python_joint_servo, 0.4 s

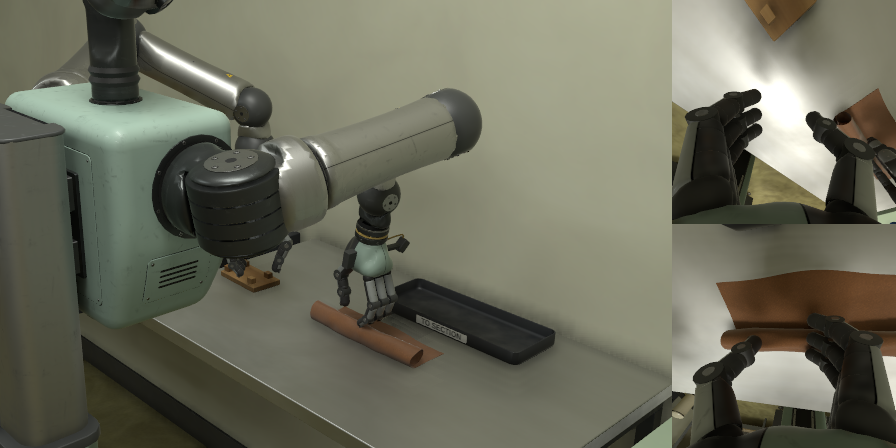R joints 100 9 -118 87 -55 15 -100, 540 24 53, -2 17 -99, 0 -99 -17, 51, tips 0 -35 145, 23 34 146, 0 34 146, -23 33 146. L joints 113 43 -124 118 -66 6 -64, 468 229 96, 1 0 -100, 71 -70 1, 51, tips 0 35 145, 23 -34 146, 0 -34 146, -23 -33 147. Torso joints 728. Base. Camera -534 -1041 759, 65 68 -34, 73 -69 1
right.servo_j([1.754, 0.154, -2.058, 1.510, -0.953, 0.254, -1.743])
right.gripper.move(0.051)
right.move_thumb(0.000, -0.035, 0.145)
right.move_index(0.023, 0.034, 0.146)
right.move_middle(0.000, 0.034, 0.146)
right.move_ring(-0.023, 0.033, 0.146)
left.servo_j([1.978, 0.754, -2.168, 2.051, -1.158, 0.112, -1.117])
left.gripper.move(0.051)
left.move_thumb(0.000, 0.035, 0.145)
left.move_index(0.023, -0.034, 0.146)
left.move_middle(0.000, -0.034, 0.146)
left.move_ring(-0.023, -0.033, 0.147)
torso.move(0.728)
base.move(0.000, 0.000, 0.000)

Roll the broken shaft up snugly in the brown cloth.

right.servo_j([1.793, 0.217, -2.004, 1.713, -0.983, 0.184, -1.628])
right.gripper.move(0.052)
right.move_thumb(0.000, -0.036, 0.145)
right.move_middle(0.000, 0.034, 0.147)
right.move_ring(-0.023, 0.034, 0.146)
left.servo_j([1.979, 0.755, -2.168, 2.053, -1.158, 0.112, -1.116])
left.move_ring(-0.023, -0.034, 0.147)
